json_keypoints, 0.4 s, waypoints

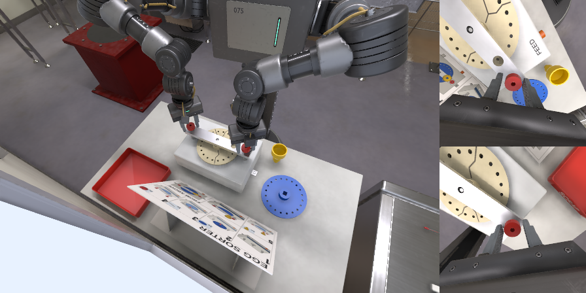R 455 -145 164, 0 0 -100, 69 -73 0, 42. L 481 84 163, 0 0 -100, -53 85 0, 42. Base. Camera 867 177 787, -49 -24 -84, -36 93 -6
{"right": {"points": [454.9, -144.9, 284.4, 434.1, -122.5, 164.3, 476.6, -167.3, 164.5]}, "left": {"points": [481.0, 83.8, 283.0, 464.5, 110.4, 163.1, 497.5, 57.9, 163.0]}, "base": [0.0, 0.0, 0.000]}

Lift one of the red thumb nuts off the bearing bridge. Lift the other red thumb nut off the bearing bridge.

{"right": {"points": [455.0, -144.5, 283.7, 461.9, -114.5, 163.7, 448.2, -174.8, 163.7]}, "left": {"points": [480.1, 83.4, 283.6, 493.0, 112.1, 163.7, 467.6, 55.5, 163.5]}, "base": [-0.4, 0.0, 0.000]}
